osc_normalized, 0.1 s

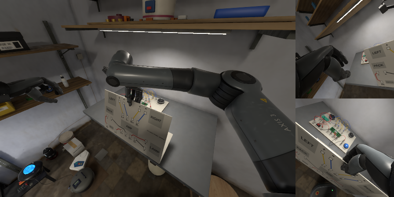R 542 89 1147, -28 15 -95, 82 -47 -31, 0, tips 17 42 123, 24 55 124, 6 55 123, -13 55 120. L 489 400 1227, 42 -16 -89, -90 2 -43, 22, tips 17 -28 123, 25 -66 125, 6 -66 124, -13 -40 66. Base. Head 0 36. Camera 138 1 1471, 81 0 -59, 0 -100 0

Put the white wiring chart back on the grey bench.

[0.039, 0.052, -0.006, 0.000, 0.000, 0.000, 1.00, 0.000, 0.000, 0.000, 0.000, 0.000, 0.000, 0.000, 0.000, 0.000, 0.000, 0.000, 0.000, 0.000, 0.000, 0.000, 0.000, 0.000, 0.000, 0.54, 0.000, 0.000, 0.000, 0.000, 0.000, 0.000, 0.000, 0.000, 0.000, 0.000, 0.000, 0.000, 0.000, 0.000, 0.000, 0.000, 0.000]
